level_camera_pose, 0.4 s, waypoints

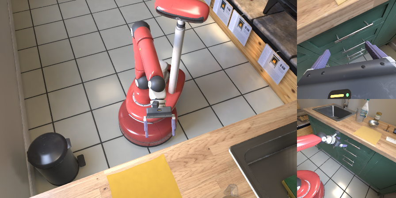R 60 1023 533, 7 55 -83, -100 0 -8, 110. Camera 1875, 1 82 58, 100 -1 0
R515756383507555417400500492110

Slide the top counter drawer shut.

done
